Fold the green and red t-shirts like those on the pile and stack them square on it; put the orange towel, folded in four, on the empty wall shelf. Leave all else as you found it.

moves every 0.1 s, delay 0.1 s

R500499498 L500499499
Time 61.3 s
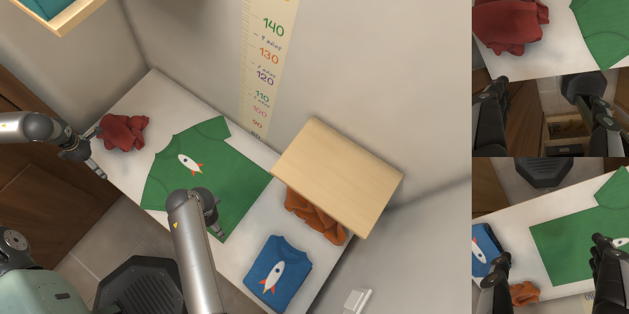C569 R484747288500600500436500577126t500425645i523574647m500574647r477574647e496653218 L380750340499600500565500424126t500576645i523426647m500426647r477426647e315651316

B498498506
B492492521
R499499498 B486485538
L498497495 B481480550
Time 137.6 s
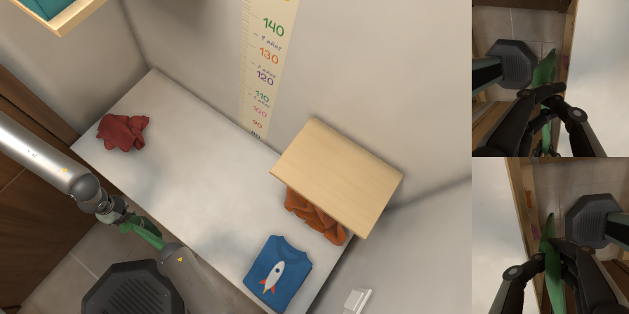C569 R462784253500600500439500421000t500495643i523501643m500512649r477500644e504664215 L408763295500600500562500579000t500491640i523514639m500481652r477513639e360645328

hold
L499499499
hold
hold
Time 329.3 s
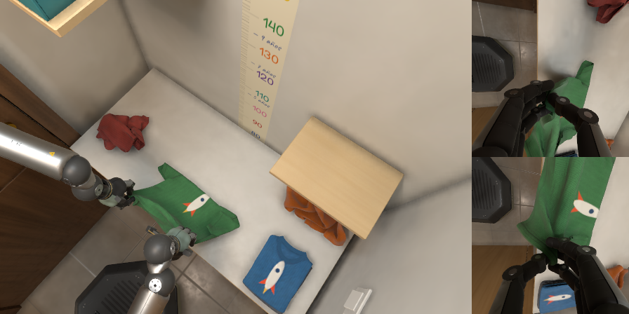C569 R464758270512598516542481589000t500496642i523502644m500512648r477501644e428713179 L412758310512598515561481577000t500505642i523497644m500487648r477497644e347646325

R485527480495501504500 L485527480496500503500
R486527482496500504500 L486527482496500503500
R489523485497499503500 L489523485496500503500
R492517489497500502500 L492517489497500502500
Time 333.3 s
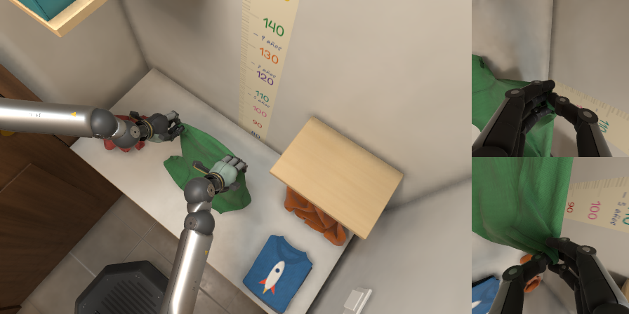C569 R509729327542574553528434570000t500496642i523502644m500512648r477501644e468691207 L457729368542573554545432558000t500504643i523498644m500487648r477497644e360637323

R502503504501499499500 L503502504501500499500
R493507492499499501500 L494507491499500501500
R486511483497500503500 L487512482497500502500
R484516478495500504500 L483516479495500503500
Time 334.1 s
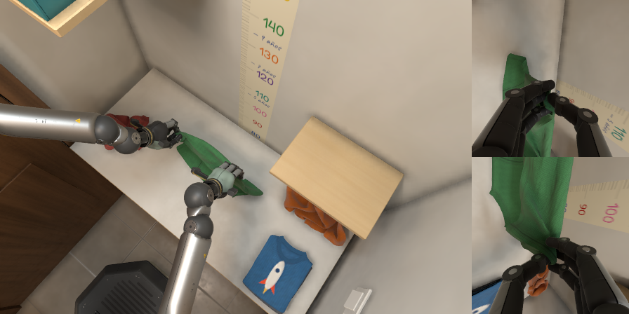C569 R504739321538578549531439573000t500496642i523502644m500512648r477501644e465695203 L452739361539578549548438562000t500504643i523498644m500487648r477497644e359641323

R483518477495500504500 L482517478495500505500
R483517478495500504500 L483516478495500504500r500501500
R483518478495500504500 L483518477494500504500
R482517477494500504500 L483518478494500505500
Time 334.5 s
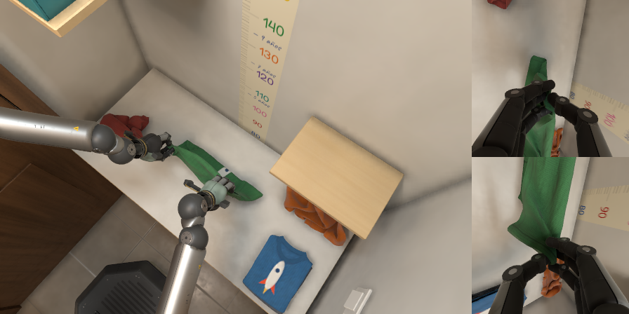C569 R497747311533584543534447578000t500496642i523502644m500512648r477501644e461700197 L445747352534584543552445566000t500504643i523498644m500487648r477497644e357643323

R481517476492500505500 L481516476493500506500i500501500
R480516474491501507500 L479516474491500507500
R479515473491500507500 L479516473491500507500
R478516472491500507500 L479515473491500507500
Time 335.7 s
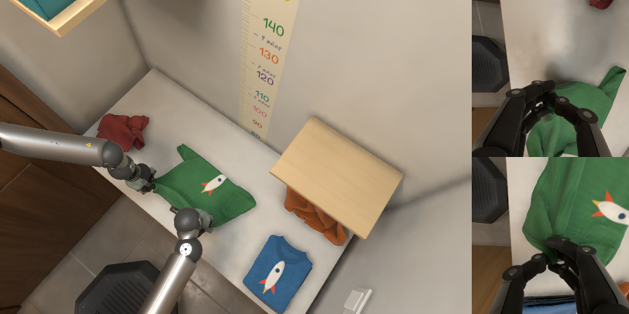C569 R477774286507599509543489590000t500496642i523502644m500513648r477501644e443706198 L425774327506599509561489579000t500504642i523499644m500487648r477498644e361656318

R506525507497500502500 L505526507
R506518507 L506518507499500501500
R503508503 L503508504
R500501500500500500500
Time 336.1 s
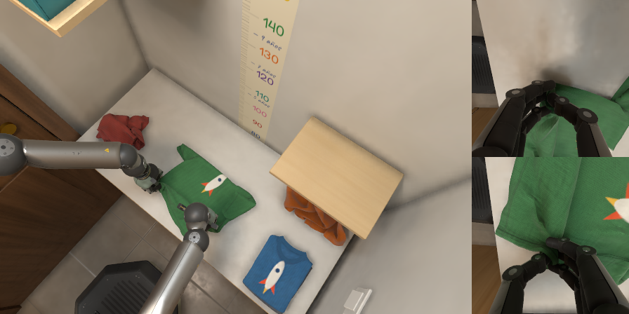C569 R480785290504600504544495590000t500496642i523502644m500513648r477501644e449701207 L428785331503600504562495578000t500504642i523499644m500487648r477498644e371665309

hold
hold
L499499500
hold
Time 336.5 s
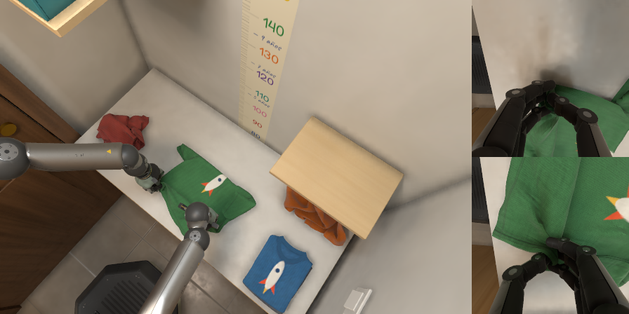C569 R480786290504600504544495590000t500496642i523502644m500513648r477501644e449700207 L428786331503600504562495578000t500504642i523499644m500487648r477498644e372665308

hold
R503500504 L503500503
R506501508 L506501508
R508501511 L508502510
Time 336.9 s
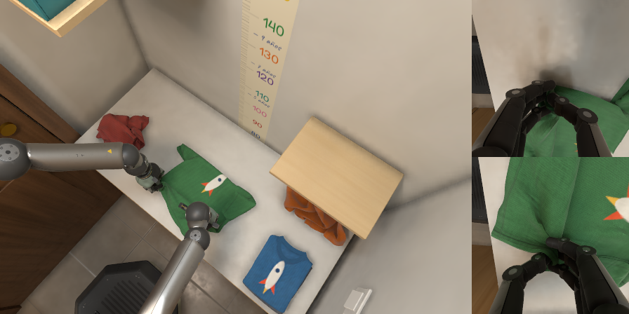C569 R481786291503600504544495590000t500496642i523502644m500513648r477501644e450700209 L429786332503600504562495578000t500504642i523499644m500487648r477498644e373666307

R508501510t500506497m500489496 L507502509t500493497
R505500505t500503499i500502501m500491497r500502501 L503500504t500496498i500498500m500510496r500499500
Rt500497501i500505502m500495498r500506502 L499498499t500502501i500495502m500507498r500496502
R500498498t500490503i500510503m500500499r500511503 L496498497t500510502i500489502m500501498r500490502
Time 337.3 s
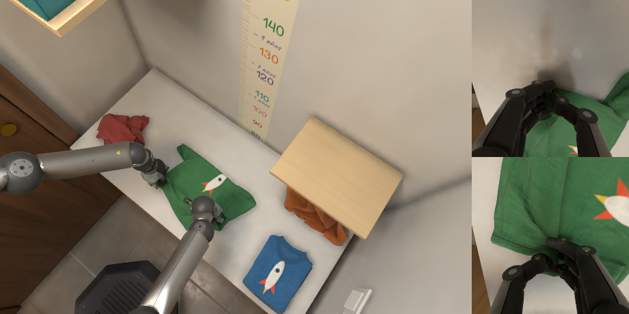C569 R484787295503600504544495590000t500496642i523503644m500513648r477502644e452695215 L432787336503600504562495578000t500504643i523498644m500486648r477498644e379668300

R500498498t500492503i500506502m500497499r500507502 L496498497t500507502i500494502m500504498r500494502
R500499498t500490502i500507501m500501498r500507501 L496498496t500510502i500493501m500500498r500493501
Rt500495501i500502500m500500499r500502500 L497498496t500505501i500497501m500500499r500497501
R500499498t500495500i500505500m500504500r500505500 L497498496t500506500i500495500m500496500r500494500
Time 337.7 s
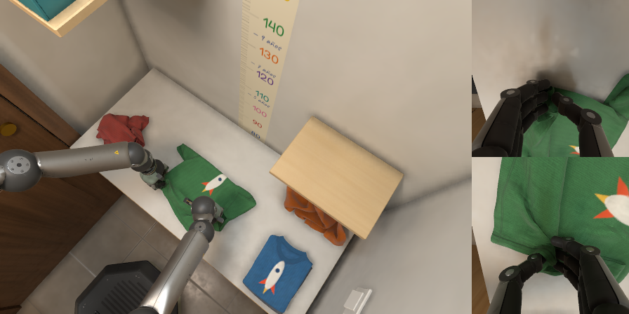C569 R484787295504600504544495590005t500488645i523511646m500511647r477511647e452695215 L431787335503600504562494579005t500511644i523490646m500489646r477490646e378668302

Rt500499500i500502500m500502500r500502500 L497499496t500502500i500498500m500498501r500498500
R500498497t500496500i500505500m500505500r500505500 L497499497t500504500i500495500m500495501r500495500
Rt500498500i500502500m500502500r500502500 L497498497t500502500i500498500m500498500r500498500
R500499498t500495500i500505500m500505500r500505500 L497498496t500505500i500495500m500495500r500495500
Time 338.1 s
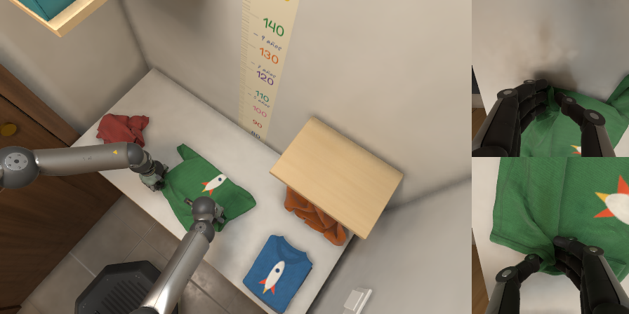C569 R485787294504600504544495590012t500484645i523514646m500514646r477514647e453695214 L431787334503600504562495578012t500516645i523486646m500486647r477486646e376667303

R500498499t500498500i500502500m500502500r500502500 L496498496t500501500i500499500m500498500r500498500
R500492498500496500500t500495500i500504500m500505500r500504500 L495492497t500504500i500496500m500495500r500495500
R500484497500492500500t500498500i500501500m500502500r500501500 L495484498t500502500i500498500m500498500r500498500
R500476496500488500500t500495500i500504500m500504500r500504500e505501494 L493476498t500505500i500495500m500495500r500495500
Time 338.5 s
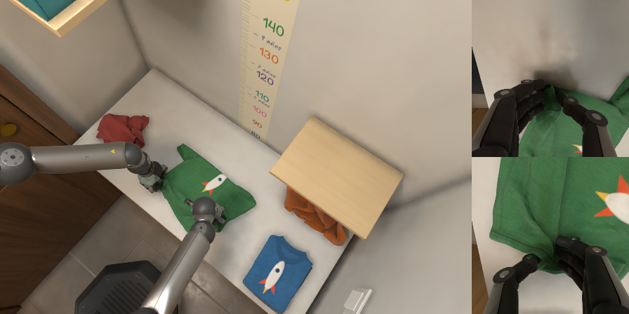C569 R485786294503600504542495591019t500481645i523518646m500518646r477518647e453695214 L429786333503600504562494578019t500519645i523483646m500482647r477483646e374666306

R499472495500484499500t500498500i500502500m500501500r500502500e505500495 L492471498t500502500i500498500m500499500r500498500
R500476495499482499500t500495500i500505500m500504500r500505500e504499498 L492476498t500504500i500496500m500496500r500496500
R499484495499482500500t500496500i500504500m500504500r500504500e504498501 L494483497t500504500i500496500m500496500r500496500
R498491496499482500500 L495491497t500504500e498492504
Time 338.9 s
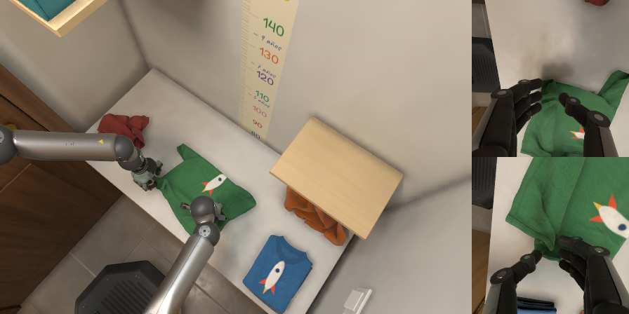C569 R485776293504600504520495598026t500477645i523521646m500521646r477521647e454697210 L427776333504600505562494578026t500523645i523479646m500479647r477479647e367658314

R498494497499482500500i500502500r500502500 L496495498
R497496497499483500500 L497496498
R496497496499483500500 L496497497
R496497496499482500500 L496497497
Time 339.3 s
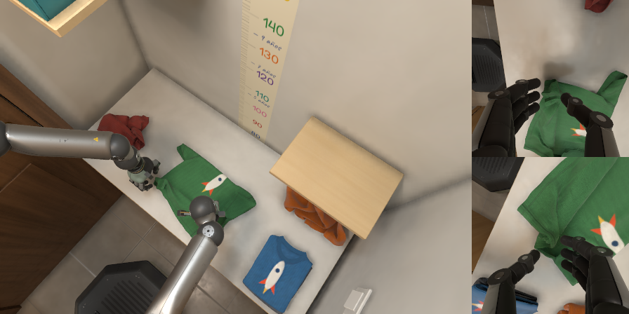C569 R484773291503600504493497600033t500474645i523525646m500525646r477525647e455696210 L425773332503600504562494578033t500526645i523475646m500475647r477475647e365655316

R496496496499482501500 L497497497
R495497496499483501500 L497497498
R495498496499483500500 L497497498
R495498496499483500500 L498498497
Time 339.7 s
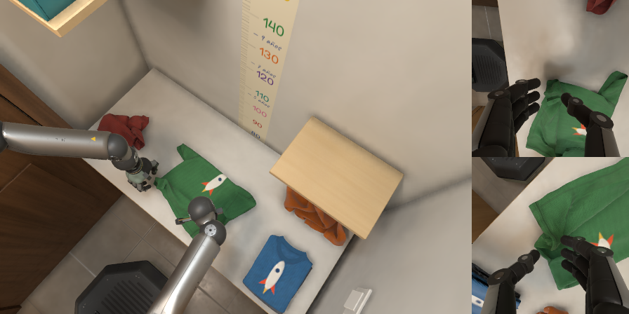C569 R483772290501600503467498594033t500474645i523525646m500525646r477525647e457695210 L424772331503600504562495578034t500527645i523475646m500475647r477475647e363655317

R495498496499482500500 L498498497
R495498496500482500500 L498498498
R495498496500483500500 L498498499
R495498496499483500500 L498498498
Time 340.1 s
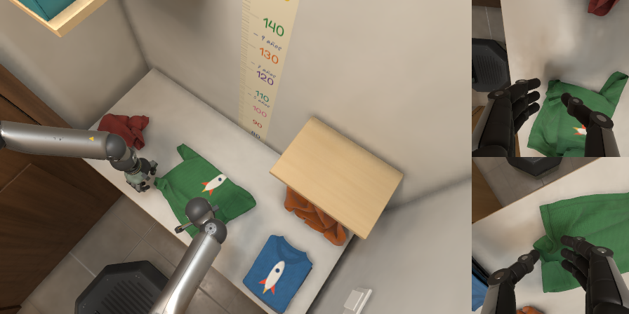C569 R481772289501600502442499582033t500474645i523525646m500525646r477525647e458694210 L423772331503600504562495578034t500527645i523475646m500475647r477475647e362654318

R495498496499482500500
R494498496499482501500
R495498496499483501500 L499499499
R495499496499483500500
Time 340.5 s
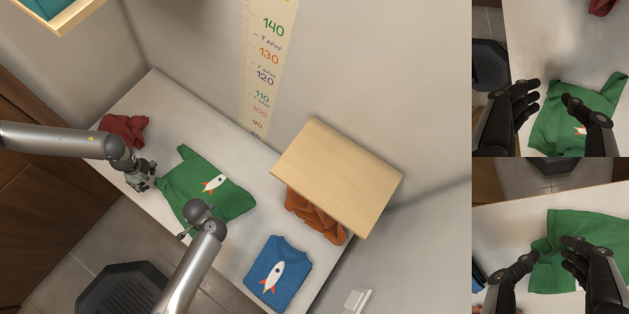C569 R479772288500600501423500563033t500474645i523525646m500525646r477525647e460693211 L423772330503600504562495578034t500527645i523475646m500475647r477475647e362654318

R495499496500483500500
R494499496500482501500
R494500496500482501500
R494501497500482500500
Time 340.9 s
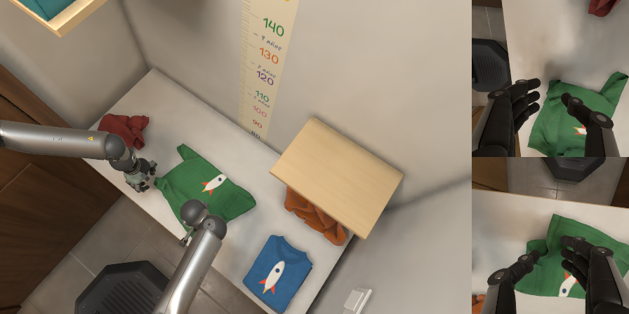C569 R477772286500600500409500541033t500474645i523525646m500525646r477525647e461692211 L423772330503600504562495578034t500527645i523475646m500475647r477475647e362654318

R494500497500483500500
R494500497500483501500
R494501497500482501500
R493501497500483501500
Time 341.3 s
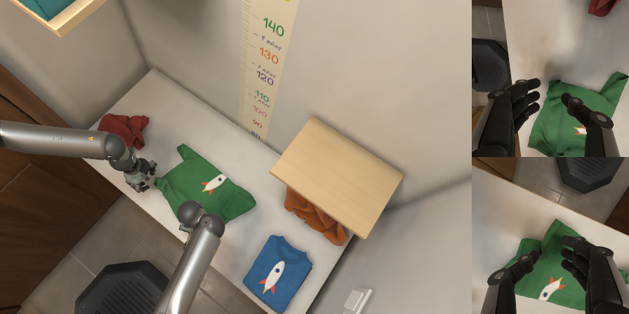C569 R474772285499600500401499514033t500474645i523525646m500525646r477525647e463691211 L423772330503600504562495578034t500527645i523475646m500475647r477475647e362654318

R493502497500483500500
R493502497500482500500
R493502497500483501500
R492502497500482501500
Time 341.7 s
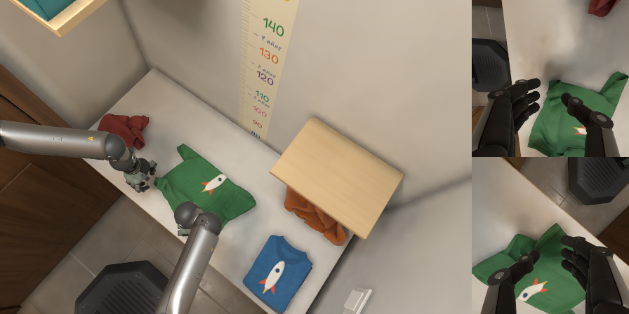C569 R472774284499600499401498487033t500474645i523525646m500525646r477525647e464691211 L423772330503600504562495578034t500527645i523475646m500475647r477475647e362654318

R493503496500482501500
R493503497500483501500
R493503497500483500500
R494502498501486500500
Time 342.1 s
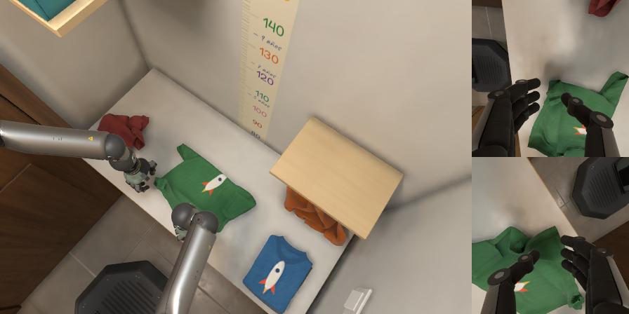C569 R469775283497600498408497461033t500474645i523525646m500525646r477525647e464690211 L423772330503600504562495578034t500527645i523475646m500475647r477475647e362654318

R496501498501491500500
R497500498500495500500
hold
hold
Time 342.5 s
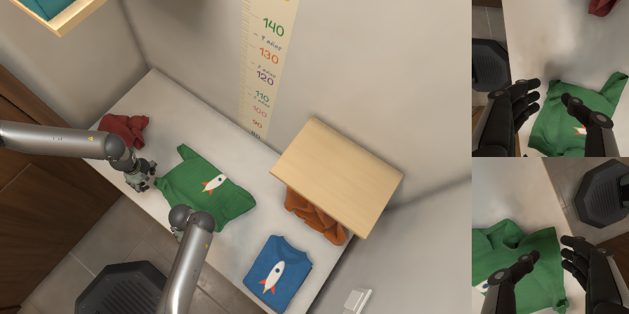C569 R467776283498600498415497447033t500474645i523525646m500525646r477525647e465690211 L423772330503600504562495578034t500527645i523475646m500475647r477475647e362654318

hold
R500499498500499500500 L506499496502501498500
R500500497 L513499492504504496500
R500501496500497500500 L520499488506506493500
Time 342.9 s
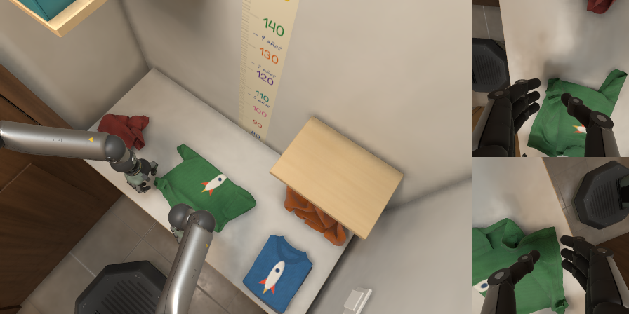C569 R467776283498600498416497446033t500474645i523525646m500525646r477525647e465690211 L425772329505600506563492577034t500527645i523475646m500475647r477475647e362654318

R500501496500496500500 L524500487508508491500
R501502496500496500500 L523502487509509491500
R501503497500496500500 L521503488508509491500
R500505497500496500500 L519504488508509490500
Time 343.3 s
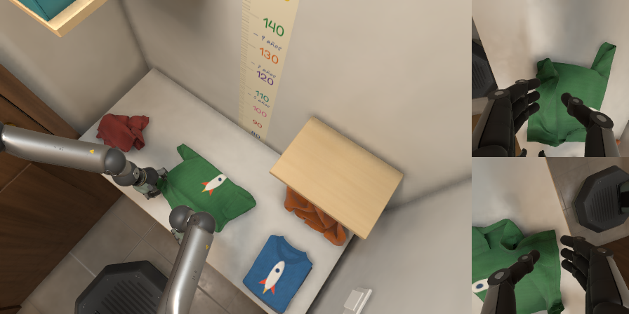C569 R467778282498600498419497442033t500474645i523525646m500525646r477525647e465690210 L435772325519597516570475567034t500527645i523475646m500475647r477475647e363655317

R500506497500496500500e498502500 L516504489509508490500
R500506497500496500500 L512505491509508490500
R500506498501497500500 L510506492508508491500
R500508498501498500500 L507511493505505494500
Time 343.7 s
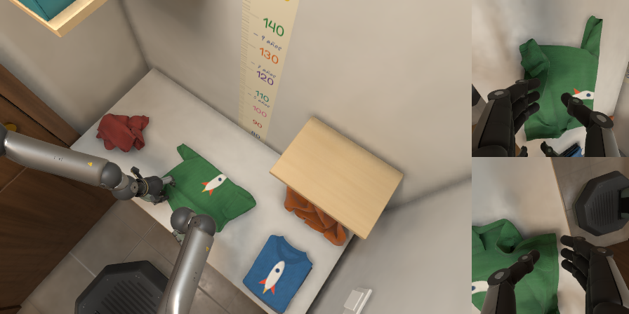C569 R468781281498600498423497437033t500474645i523525646m500525646r477525647e465691210 L443775321535590525573457553034t500527645i523475646m500475647r477475647e362658317

R500512498500499500500 L506517493
R500514498 L504521495
R500515499 L502523497
R499513499 L501518498
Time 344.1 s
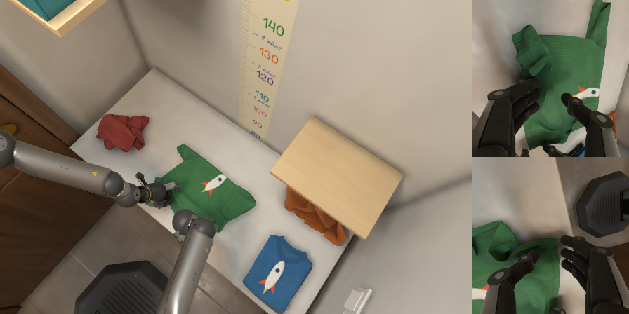C569 R468787280497600497423496436033t500474645i523525646m500525646r477525647e464691210 L445783319539588526573453550034t500527645i523475646m500475647r477475647e364664313

R499509499 L499512499
R499505499 L498506499
Li500498501
L499502500500501500500m500498501
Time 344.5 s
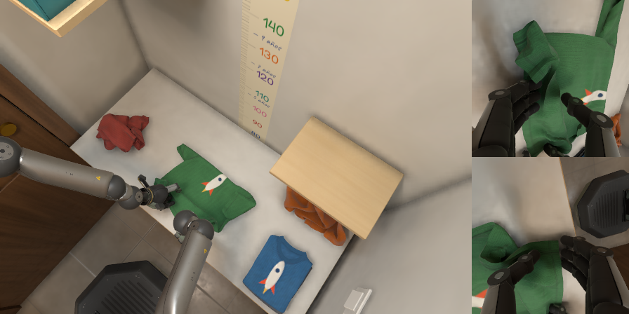C569 R468790281498600498423497436033t500474645i523525646m500525646r477525647e463691211 L445787319539588526573453550032t500527645i523478645m500477646r477475646e365668310

Rt500499500 Li500496502m500497501
L500501500500500500500i500495502
Li500494502m500496501r500499500
Rt500501501i500498500m500499500r500498500 Lm500495501
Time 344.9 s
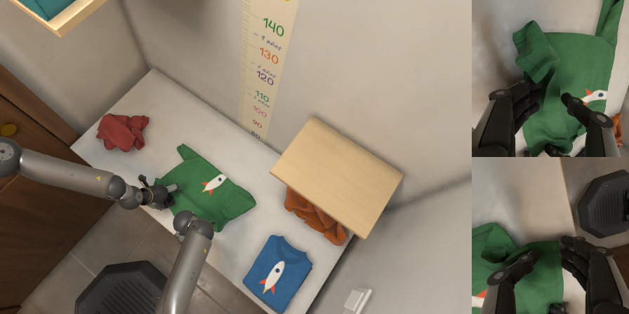C569 R468790281498600498423497436033t500474644i523525646m500525646r477525647e463691211 L446787319539588526573453549032t500527645i523478646m500477646r477476646e365668310

R499501499t500502500i500499500 Li500493502
R500501500t500507498i500496499m500496499r500496499 Li500493502m500495501
R500501500t500512497i500494499m500494499r500493499 Li500493502
R501501500t500511497i500494499m500494499 Li500492502
R501500500t500509498i500494499m500495499r500494499 Lm500495501
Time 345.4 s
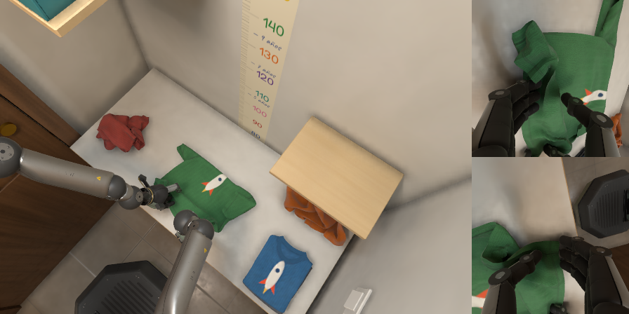C569 R468790281498600498423497436024t500479643i523522646m500521646r477521646e463691211 L446787319539588526573453549033t500527645i523477646m500476646r477475646e365668310

R501499501t500507499i500495499m500495499r500495499 Li500492502
R501499501t500505499i500495499m500495499r500495499 Li500492502
R502499501t500504499i500496499m500495499r500496499 Li500492502m500495502
Rt500504500i500496500m500496500r500496500 Li500491503
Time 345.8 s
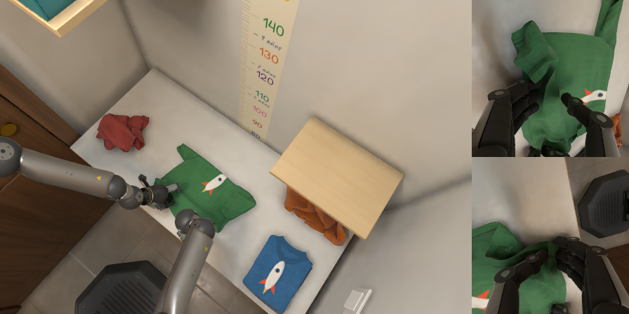C569 R469790282498600498423497436009t500489641i523515645m500516645r477515645e463690213 L446787319539588527573453549033t500527645i523476646m500475646r477475646e365668310

R501499501t500503500m500497500r500497500
R501499501t500503500i500497500m500497500r500497500
R502499501t500504499i500497499m500496499r500497499
R502499501i500497499r500497499 Li500491502m500495501
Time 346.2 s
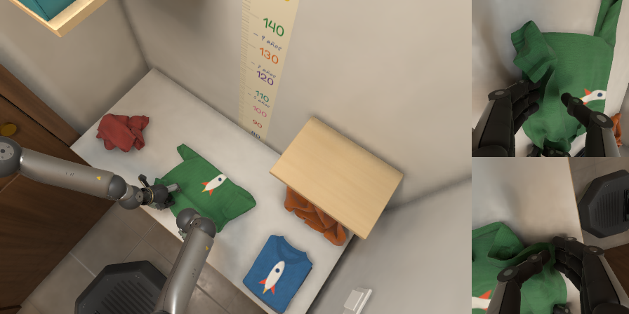C569 R470790282498600498423497436003t500492641i523512645m500512645r477511645e463690214 L446787319539588527573453549034t500527645i523476647m500475647r477475646e365668310

R501499501t500504499i500497500m500496500
Rr500498500
Rm500495499r500498500
Rt500504499i500498500r500497500
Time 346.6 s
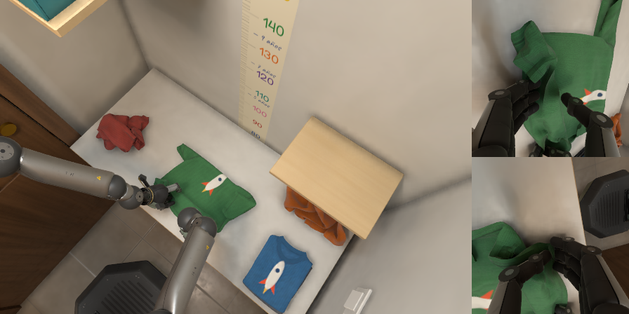C569 R471790283498600498423497436001t500493641i523508644m500512646r477508644e463689215 L446787319539588527573453549034t500527645i523476647m500475647r477475646e365668310

Rm500494499
Rt500505499i500498500 Li500490502
Rt500505498m500493498r500498500
Rt500506498i500498500r500498500
Rm500492497r500497499 L498503499
hold
Rt500506497i500498499
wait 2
R499499499i500499500 L496503498i500490501
R498498498 L494503496
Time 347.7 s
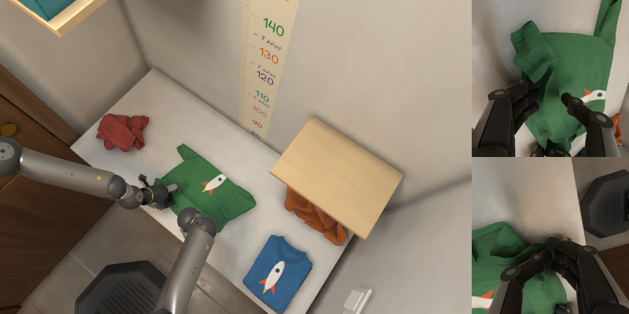C569 R471790283498600498423497436000t500494642i523504644m500512647r477505644e463689215 L446787319539588527573453549034t500527645i523475647m500475647r477475646e365668310

R497497497 L492503494m500496500
R497497497 L490502492i500489502
R496497496 L490502491e498499501
R496497496 L490502491
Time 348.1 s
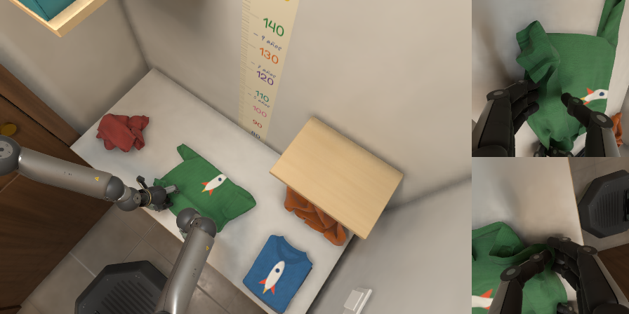C569 R470790282498600498423497436000t500494642i523504644m500512647r477505644e463690213 L444787317539588527573453549036t500527645i523475646m500473647r477475646e364668311

R496497496 L490501492i500491502m500498501
R496496497 L490501491m500499501
R496497497 L490501491i500493502
R497497497 L490501492m500500501
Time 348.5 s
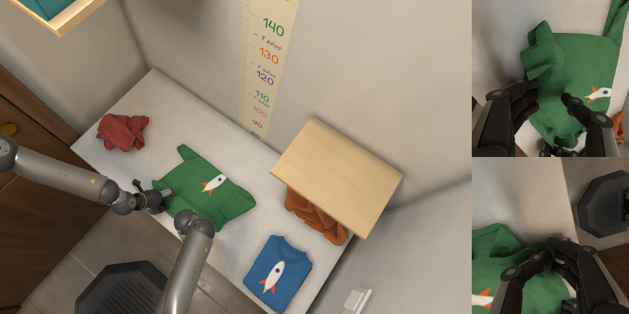C569 R468789281498600498423497436000t500494642i523504644m500512647r477505644e464691211 L440787314539588527573453549036t500527645i523472647m500473647r477475646e362667312

R497497496 L490502492i500494501
R496496496 L490502491i500495501m500500499
R496497496 L490501491m500500499
R496497496 L490501492m500499500
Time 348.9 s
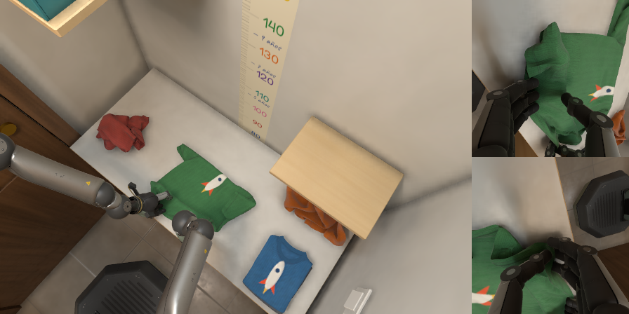C569 R467788280498600498423497436000t500494642i523504644m500512647r477505644e464692209 L437787311539588527573453549034t500527645i523473647m500475647r477475646e360667313

R497497497 L492501493i500495501
R498498498 L494501495m500501500e494505500
L496501496i500496501m500501500
L497501498
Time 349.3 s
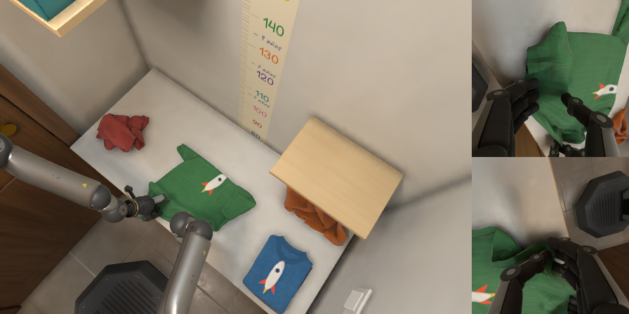C569 R466787279498600498423497436000t500494642i523504644m500512647r477505644e464693208 L435788308539588527573453549034t500527645i523474647m500475647r477475646e358668314

hold
hold
L497493500498498503500i500499501r500501500
L495487501496497505500t500499500i500501500m500501500
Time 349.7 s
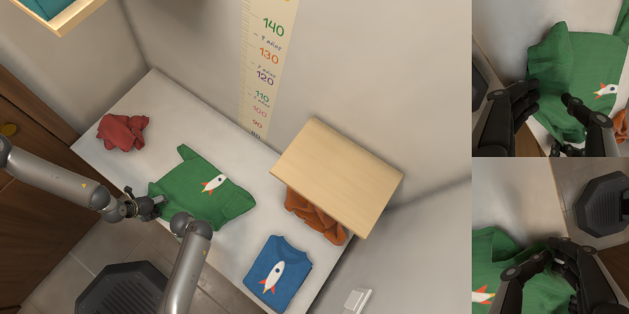C569 R466787279497600498423497436000t500494642i523504644m500512647r477505644e464693208 L434788308538589526573454549033t500527645i523474647m500476646r477475646e357668314

L494484504494495508500t500497499
L493486505492494511500t500493498i500505498m500503499r500502499
L492491507490495512500t500499500i500501500m500501500r500500501
L490496510489496513500i500501500r500500501
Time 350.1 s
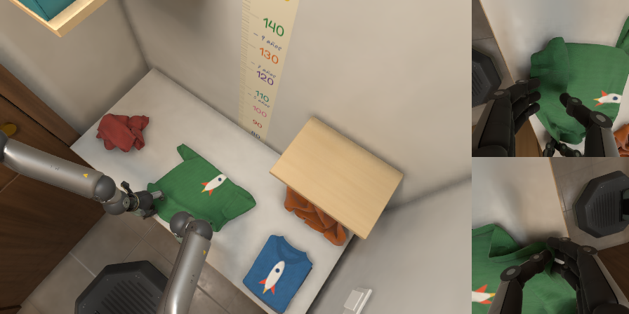C569 R466787279498600498423497436000t500494642i523504644m500512647r477504644e464693208 L431782310524595519574469559028t500523644i523476646m500477646r477476646e358664315

L488499511489496513500
R499499499 L489500511490496513500m500499500r500501500
L490500510491496512500
L491502509492496510500
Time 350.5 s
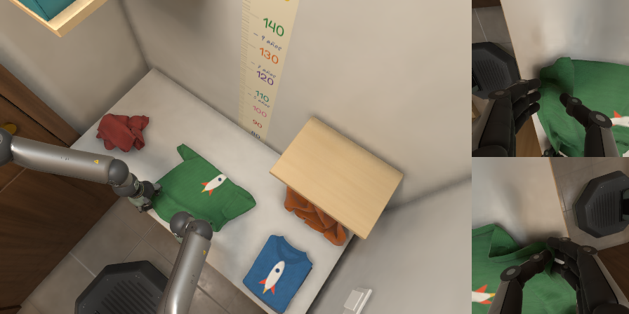C569 R466787279498600498423497436000t500494642i523504644m500512647r477504644e464693208 L426782314505600504574494567030t500524645i523476646m500477646r477476647e363663314

L493511505495498506500
L496520502
L497520501
L498513501
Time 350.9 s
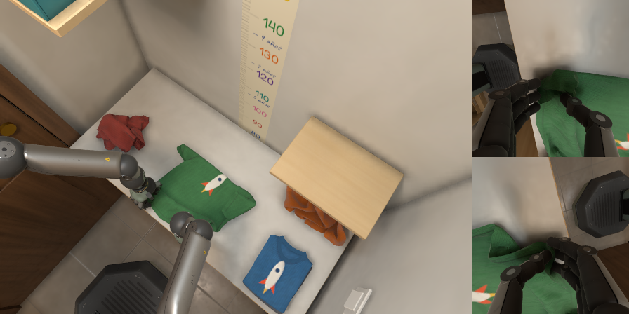C569 R466787279497600498423497436000t500494642i523504644m500512647r477504644e464693208 L423788317497600497572504569030t500525645i523476646m500476646r477476647e369666309

L499506499
Lt500502501
hold
Lt500503501
L499503499t500501501i500501500m500501500r500502500
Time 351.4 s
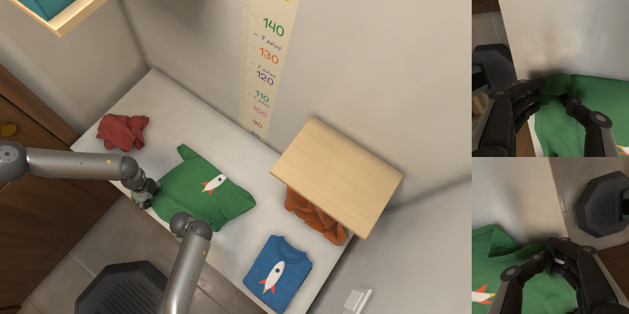C569 R466787279498600498423497436000t500494642i523504644m500512647r477504644e464693208 L423790317498600498572503569029t500523644i523476646m500476646r477476647e370668307

Lt500499500
L499502499t500495499i500504499m500503499r500504499
L500502500t500490497i500506498m500506498r500507498
Lt500490497i500506498m500506498r500507498
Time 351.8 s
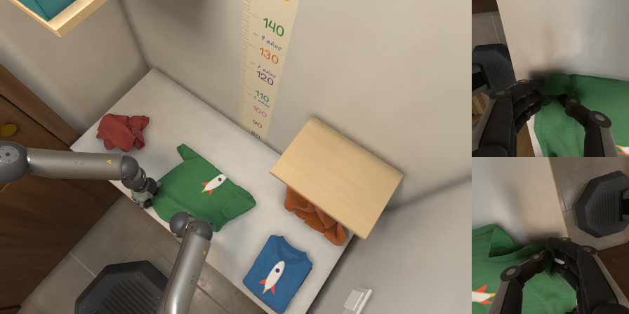C569 R466787279498600498423497436000t500494642i523504644m500512647r477504644e464693208 L424790318498600498572503569025t500520643i523478646m500478646r477479646e370668307

L499502499t500492498i500505499m500505499
L499501500t500494499i500504500m500504500r500504499
L500500500m500503500
Lt500496500i500503500m500503500r500503500
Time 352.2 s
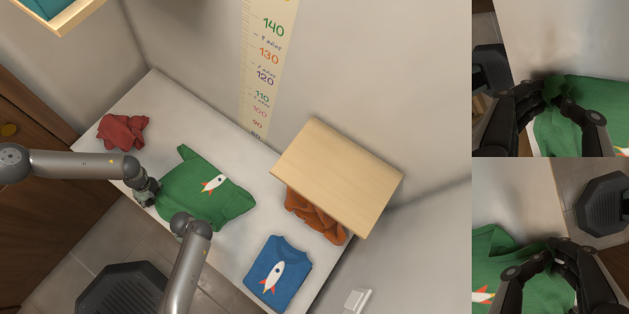C569 R466787279497600498423497436000t500494642i523504644m500512647r477504644e464693208 L424790318498600498572503569010t500511641i523484645m500484645r477485645e372668306

L500500500i500503500m500503500r500503500
L500500500t500497500i500503500m500504500r500503500
L500500500t500497500i500503500r500504500
L500500500t500497499i500503499m500504499
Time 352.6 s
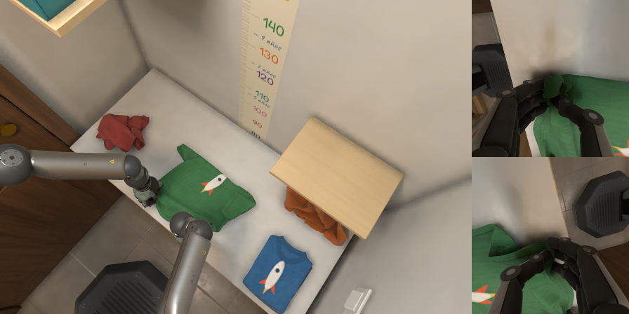C569 R466787279497600498423497436000t500494642i523504644m500512647r477504644e464693208 L425790319498600498572503569005t500508641i523487645m500486645r477488645e373669305

L500500501t500496499i500503499m500504499r500504499
L500500501i500503499m500505499
hold
Li500502500r500502500
